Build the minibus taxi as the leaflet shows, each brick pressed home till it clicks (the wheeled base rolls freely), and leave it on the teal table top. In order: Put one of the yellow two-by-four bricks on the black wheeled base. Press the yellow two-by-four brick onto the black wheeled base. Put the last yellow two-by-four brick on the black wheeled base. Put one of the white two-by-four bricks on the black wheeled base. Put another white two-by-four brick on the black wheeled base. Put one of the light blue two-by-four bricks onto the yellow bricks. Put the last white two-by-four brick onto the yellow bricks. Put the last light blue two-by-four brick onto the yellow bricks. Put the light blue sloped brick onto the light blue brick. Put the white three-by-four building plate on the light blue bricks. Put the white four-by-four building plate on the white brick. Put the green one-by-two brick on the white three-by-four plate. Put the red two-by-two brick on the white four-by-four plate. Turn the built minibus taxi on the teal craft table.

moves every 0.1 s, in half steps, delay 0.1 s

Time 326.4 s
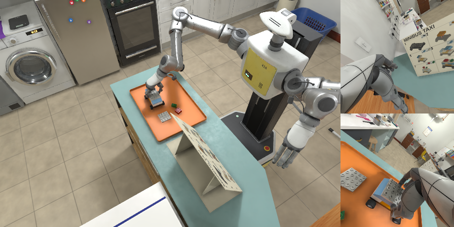C553 R463753480495600503410497457037t514517629i516592632m507548568r489546560e507682576 L601699351500600500561500579104t509510633i525388635m506387635r489387631e707654381

Rt500500502
Ri500500502
Rt500501502i500501502
Rt500500502i501503502
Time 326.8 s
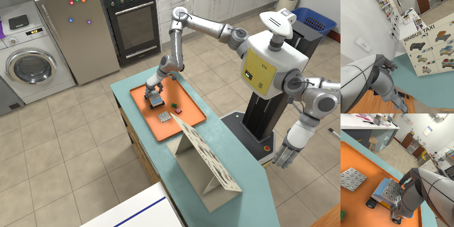C553 R463753480495600503410497457040t513516631i516595635m507548568r489546560e507682576 L601699351500600500561500579104t509510633i525388635m506387635r489387631e707654381

Ri500502501
Rt500499501
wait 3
R502496501t499496501m500499505r500498504
Rt499494501m500499506r500499506
R501492503t499493501m500500506r500499507
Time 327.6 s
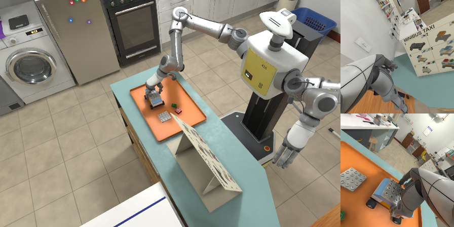C553 R463753480495600503410497457043t512513634i516597636m507548570r489545562e507682576 L601699351500600500561500579104t509510633i525388635m506387635r489387631e707653381

R501488503t499495500m500500507r500499506
R502480501m500500506r500499505
R502472501r500499503
R510466487t500499500m500500502
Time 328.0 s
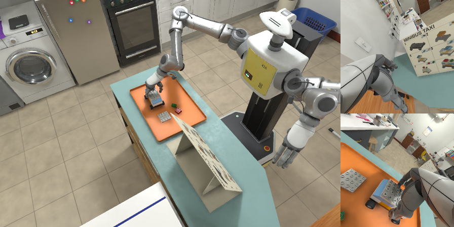C553 R463750480495600503410497457049t511507634i516597636m507547579r489544570e507680576 L601699351500600500561500579104t509510633i525388635m506387635r489387631e707653381

R520466467498498499500r500500501
R531476439r500500501
R541486415498498499500e480492429
R548498403496498498500e479496415
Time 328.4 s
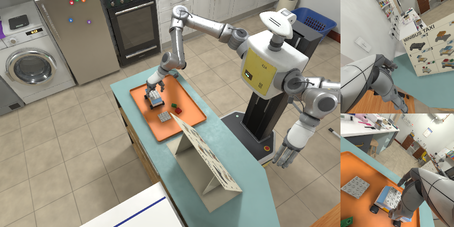C553 R468744471496600502410497456050t511506634i516597636m507547580r489544571e505678567 L601699351500600500561500579104t509510633i525388635m506387635r489387631e707654381

R548508403496498498500e479506414
R542530418496496498500e480526423
R530558443496498498500e483540441
R517566470
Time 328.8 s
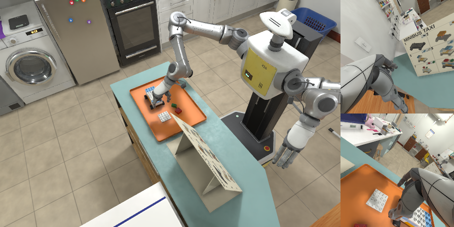C553 R477749451497600500411497455050t511506634i516597636m507547580r489544571e501682551 L601699350500600500561500579104t509510633i525388635m506387635r489387631e707654381

R508554490
R504532502
R500512504
hold
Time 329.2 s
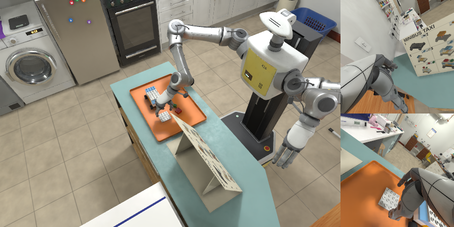C553 R479759449498600499411497455050t511506634i516597636m507547580r489544571e500688549 L601699351500600500561500579104t509510633i525388635m506387635r489387631e707654382

hold
hold
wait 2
R501500503
hold
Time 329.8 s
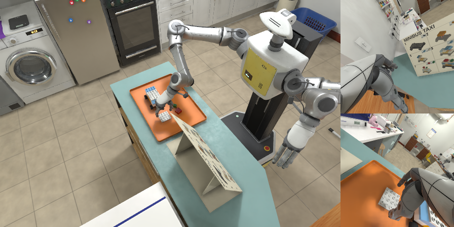C553 R478759449498600499411497455050t511506634i516597636m507547580r489544571e500688549 L601699350500600500561500579104t509510633i525388635m506387635r489387631e707654381

hold
R499508502500498500500
R497520501t501504498i500497499
R497524501t502507494i500493495
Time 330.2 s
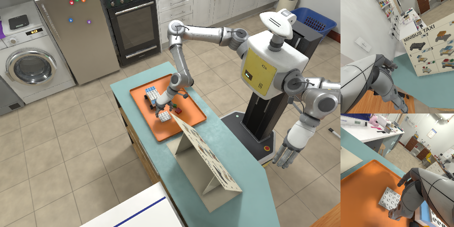C553 R478761449498600499411497454048t511507634i516596635m507547580r489544571e499689549 L601699350500600500561500579104t509510633i525388635m506387635r489387631e707654381

R499522502i500491492
R501520503t501504495i500496495
R503518503t501504495i500496495
R501514503t500504499i500497500r500500499
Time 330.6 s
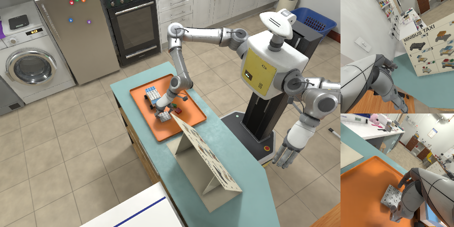C553 R478766449498600499411497454036t513515626i516587628m507547580r489544571e499693548 L601699350500600500561500579104t509510633i525388635m506387635r489387631e707654381

R501512503t500512499i501488498m500500498r500500497
Rt500500499i500499498m500500501r500499500
Rt500503500i501496499m500499500
Rt500503500m500500499r500500499
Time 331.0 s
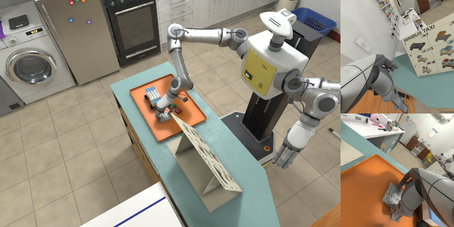C553 R478768449497600499411497454033t514517625i516584626m507547580r489543571e499694548 L601699351500600500561500579104t509510633i525388635m506387635r489387631e707654381

Rt500505500i501495499m500500497
Rt500505499m500500497r500501497
R501504503t500505499m500500497r500501498
Rt500505499m500500497r500501498
Rt500505499m500500497r500501498
Rt500505500r500500498
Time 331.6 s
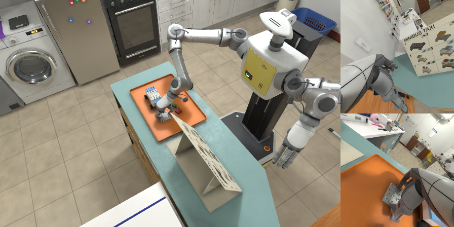C553 R478768449497600499411497454033t514517625i516584626m507547574r489545566e499694548 L601699351500600500561500579104t509510633i525388635m506387635r489387631e707654381

Rt500505500m500500498r500500498
Rt500505500i500496500r500500498
Rm500501498r500501498
hold
R499496502r500501499e500494494
R499486502t500505499m500500499r500500499e502482496
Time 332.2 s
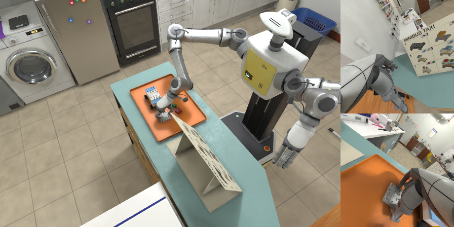C553 R478767449497600499411497454031t514518626i516583626m507548571r489546563e499693548 L601699351500600500561500579104t509510633i525388635m506387635r489387631e707654381

R501458503t500504499i501496499
R501430507t500502499m500500499r500500499
R493408521t499501500i500499499m500500499
R481400540t499496498i500496498m500499510r500498509
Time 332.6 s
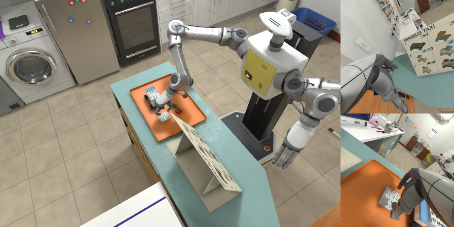C553 R477755450497600499411497454026t515522625i517579625m507548570r489546562e500685551 L601699350500600500561500579104t509510633i525388635m506387635r489387631e707654382

R467420569500502500500t500499498i500493499e520450567
R467456571t501501498e518470561
R481486540t501503499i501495500
Rt501504500i501495500
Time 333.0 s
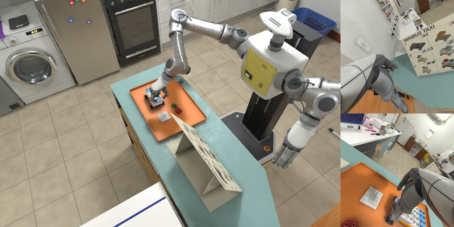C553 R471744462497600498411497455022t515521622i518572624m507547580r489543571e504678563 L601699351500600500561500579104t509510633i525388635m506387635r489387631e707654381

Rt501505500i501495500
R502498501t501505500i500495500
Rt501505500i500495500
Rt501505500i500495500
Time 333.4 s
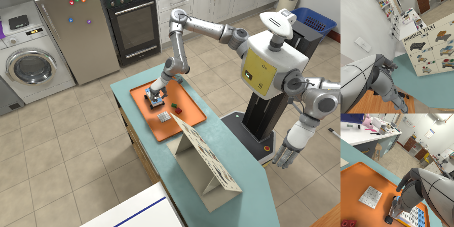C553 R471744461497600499411497455013t516527622i518566624m507547580r489543571e504678563 L601699350500600500561500579104t509510633i525388635m506387635r489387631e707654381

Rt501505500i501495500
Rt501505500i501494500
Rt501505500i501494500
Rt501505500i501494500
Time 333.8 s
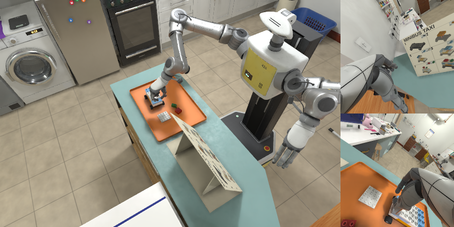C553 R471744461497600499411497455004t517533622i519559624m507547580r489543571e504678563 L601699350500600500561500579104t509510633i525388635m506387635r489387631e707654381

Rt501505500
Rt501505500i500497499
R506504492t500501500i498508500
R517518470t499496500i498512500
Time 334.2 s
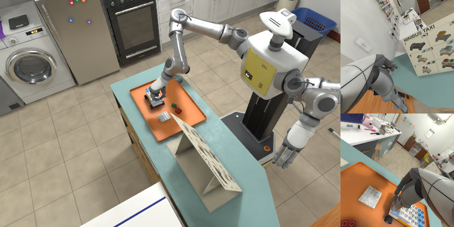C553 R472744461497600499411497455000t518539623i520557624m507547580r489543571e503678562 L601699351500600500561500579104t509510633i525388635m506387635r489387631e707654381

R526534452t499492500i498514500
R531550441500498500500t498490500i498512500
R525556450t498489500i499511500
R516552472t498489500i499511500e490532466
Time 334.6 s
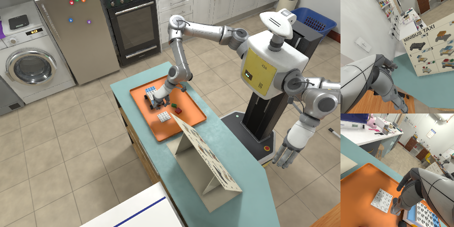C553 R477754449498600499411497454017t516528623i517574624m507547581r489543571e500685550 L601699350500600500561500579104t509510633i525388635m506387635r489387631e707654381

R508538492t498489501i499510501e495522481
hold
hold
hold
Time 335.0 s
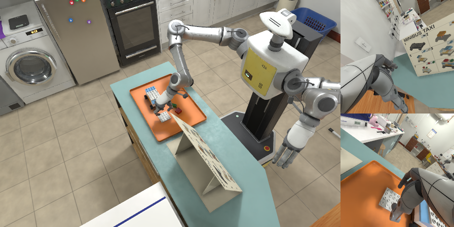C553 R478759448497600499411497454032t514517624i516584625m507547581r489543571e500687548 L601699351500600500561500579104t509510633i525388635m506387635r489387631e707654382

R501500503
R499506502500498500500
R498518504501496498500
R498528504501496498500
R498530504
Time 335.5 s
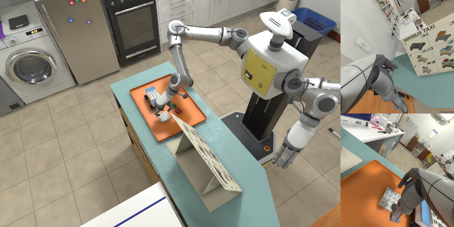C553 R478762448498600499412498452032t514517624i516584625m507547581r489543571e499690548 L601699350500600500561500579104t509510633i525388635m506387635r489387631e707654382

R498526504
R501522503
R501514503
R501506503
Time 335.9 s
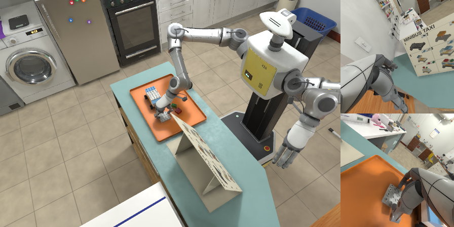C553 R478768448498600499412498452032t514517624i516584625m507547581r489543571e499693548 L601699350500600500561500579104t509510633i525388635m506387635r489387631e707654382

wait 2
Rt500503499i500499500
R499502502t501506499i501495499m500500498r500500498
Rt501507499i501494499m500500496r500500497
R501502503r500500497
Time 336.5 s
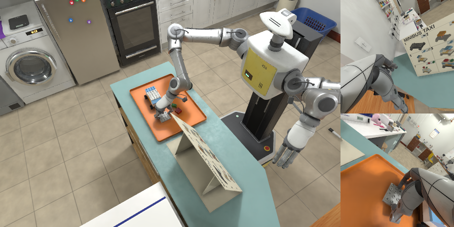C553 R477768448498600499412498452033t514517623i516584625m507547578r489544570e499694548 L601699351500600500561500579104t509510633i525388635m506387635r489387631e707654381

Rm500500497r500500497
Rt500506499m500500497r500500497
Rm500500497r500500497
Rm500500497r500500497
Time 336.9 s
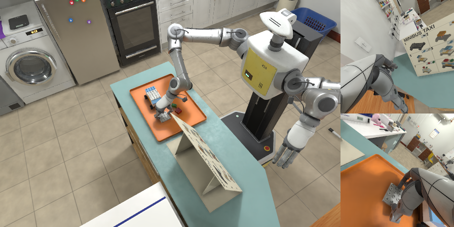C553 R477768448498600499412498452031t514518622i517583625m507547574r489544566e499694548 L601699350500600500561500579104t509510633i525388635m506387635r489387631e707654381

R501496503t500505500m500500497r500501497
R501484503
R501458503m500501497r500501498e504470502
R500430504t500503499r500501499e507452505
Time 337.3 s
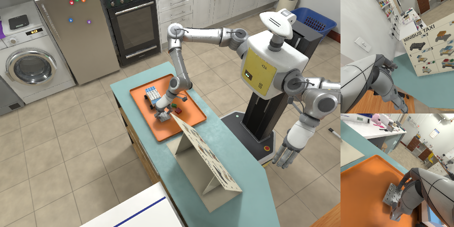C553 R477764448498600499412498452028t515521623i517581624m507547571r489545563e499691549 L601699350500600500561500579104t509510633i525388635m506387635r489387631e707654381

R492408518t500503499r500501499e511442526
R481400540t500503499i500497499e517440544
R468420571500502500500t500503499e520452567
R457448595500504500500t500504499i500496498e523470581
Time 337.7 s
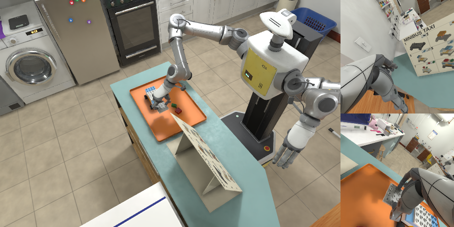C553 R473746456498600499412497452028t515521622i517581624m507548570r489546562e503679558 L601699350500600500561500579104t509510633i525388635m506387635r489387631e707654382

R449472609500506500500t500504499e526484589
R446484610500506500500t500506499i501494498e528494585
R450492605500504500500e529496577
R456500597500504500500
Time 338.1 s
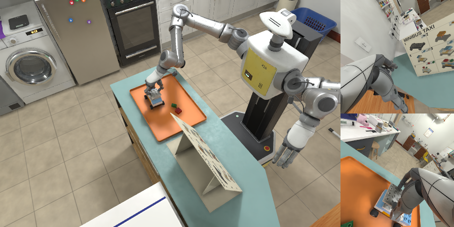C553 R462742479498600499410497456028t515521622i516581624m507548570r489546562e509677577 L601699351500600500561500579104t509510633i525388635m506387635r489387631e707654381

R469514570
R482524538
R492518514502502501500
R498508504
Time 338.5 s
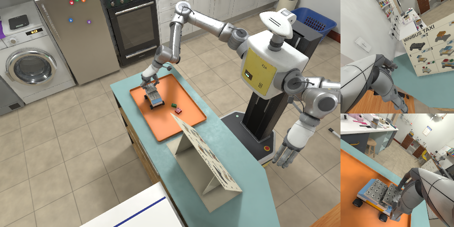C553 R457745489498600499410498457028t515521622i517581624m507548570r489546562e511679584 L601699351500600500561500579104t509510633i525388635m506387635r489387631e707654381

hold
R504498502
hold
hold
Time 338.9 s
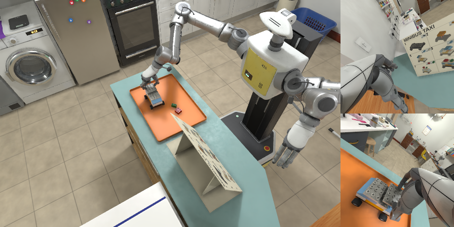C553 R457746489498600499410497457028t515521622i517581624m507548570r489546562e511679584 L601699351500600500561500579104t509510633i525388635m506387635r489387631e707654381

R503498499
R503498497
hold
R502498501498500499500
hold
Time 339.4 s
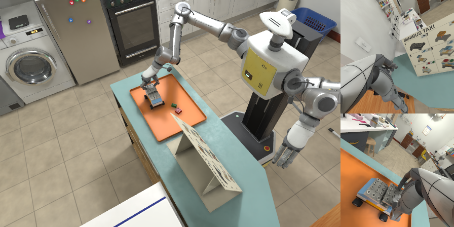C553 R457746488498600499410498457028t515521622i517581624m507548570r489546562e511679584 L601699351500600500561500579104t509510633i525388635m506387635r489387631e707654381

hold
R504498502501502498500t500506499
R506498502501506498500t500506499
R506504500t500506499
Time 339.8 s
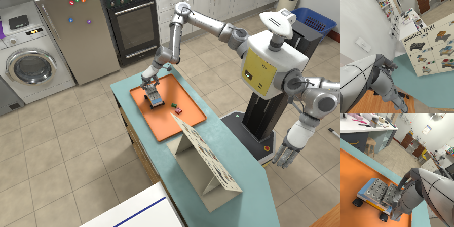C553 R458746488499600499409499458028t515521622i517581624m507548570r489546562e511679583 L601699351500600500561500579104t509510633i525388635m506387635r489387631e707654381

R504510500t500506499
R503512499t500506499
R503512499t500506499
R502510501t500506499
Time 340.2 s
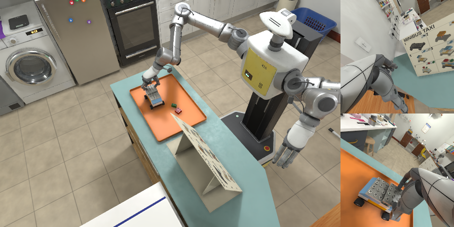C553 R458748488499600499408499460028t515521622i517581624m507548570r489546562e510680583 L601699351500600500561500579104t509510633i525388635m506387635r489387631e707654381

R502506501t500506499
R502504501t500506499
R500506500t500506499
R499518502t500506499
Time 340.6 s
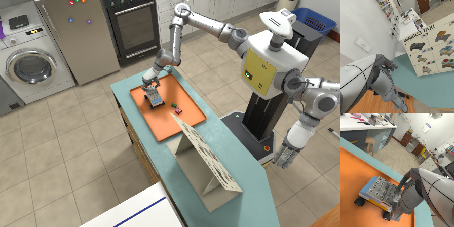C553 R458749488499600499409498460028t515521622i517581623m507548570r489546562e510681583 L601699351500600500561500579104t509510633i525388635m506387635r489387631e707654381

R501532503501500498500t500506499i501495499
R501546503503500493500t500507500
R498556504505500489500
R498558506507500488500
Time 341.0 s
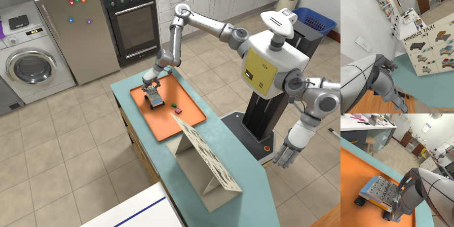C553 R459750487500600499408500460029t515519620i517582621m507548570r489546562e509681581 L602699351500600500561500579104t509510633i525388635m506387635r489387631e706654381

R499556508506500492500
R500556511500500506500
R504556512494498519500e503534523
hold
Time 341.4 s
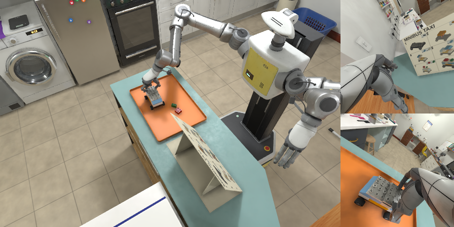C553 R459750487497600498408496460029t515519619i517581621m507548570r489546562e510682583 L602699351500600500561500579104t509510633i525388635m506387635r489387631e706654381

R497554507500500500500
R494532504505502493500
R492510503506502490500
R494506504505500493500
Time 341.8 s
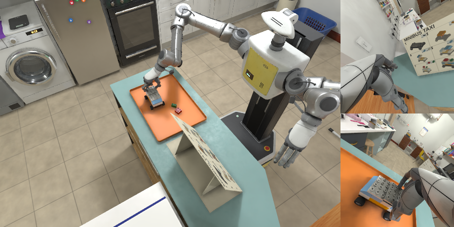C553 R459750487497600498409496459028t515521620i517583622m507548570r489546562e510681583 L602699351500600500561500579104t509510633i525388635m506387635r489387631e706654381

R500506504
hold
R503508503500500500500
hold
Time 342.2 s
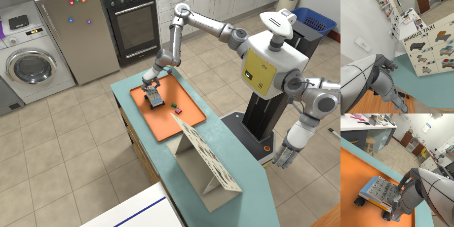C553 R458749488499600499409498459028t515521621i517581623m507548570r489546562e510681582 L601699351500600500561500579104t509510633i525388635m506387635r489387631e707654381

hold
R501502503
R501496503
R502494505
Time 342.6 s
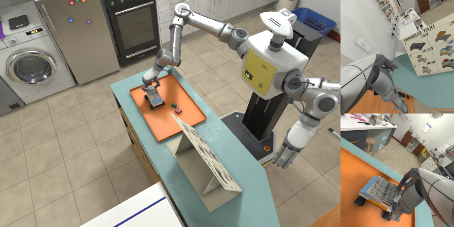C553 R458749488499600499409499459028t515521622i517581623m507548570r489546562e510680583 L601699351500600500561500579104t509510633i525388635m506387635r489387631e707654381

R504494506
R503498503
R502502501
R500506500
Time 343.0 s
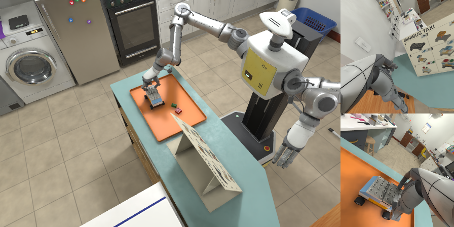C553 R459749488499600499409499459028t515521622i517581623m507548570r489546562e510680583 L601699351500600500561500579104t509510633i525388635m506387635r489387631e707654381

R499506502
R501516503
R501530503
R501542503502500494500
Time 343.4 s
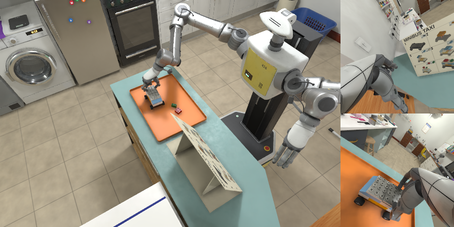C553 R459750488498600499409498459028t515521622i517582623m507548570r489546562e510681583 L602699351500600500561500579104t509510633i525388635m506387635r489387631e707654381

R498552504505502487500e489510480
R498554504507502488500
R500550506505500493500
R502548512500500506500
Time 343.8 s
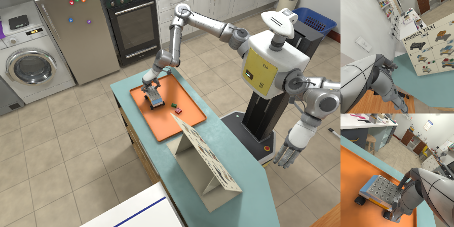C553 R459751487502600500408502460030t515519620i517581620m507548570r489546562e509681580 L602699350500600500561500579104t509510633i525388635m506387635r489387631e706654381

R504548512494500519500
hold
R500544506500500500500
R496522505504500491500
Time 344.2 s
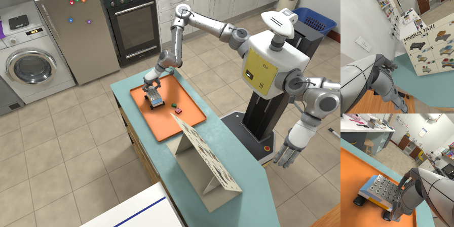C553 R459751488493600496409492460028t515521619i517583622m507548570r489546562e510683584 L602699351500600500561500579104t509510633i525388635m506387635r489387631e706654381

R496498505506500490500
R498494504505500493500
hold
hold
